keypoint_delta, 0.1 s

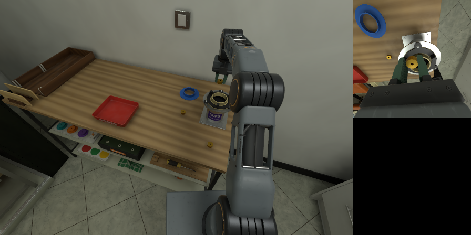R 210 453 620, 1 100 2, 96 0 -29, 25. Base. Head -2 50. Camera 661, 0 77 64, 100 0 0

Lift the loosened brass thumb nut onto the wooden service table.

R453489500507500495493500505 B500500500 E501500
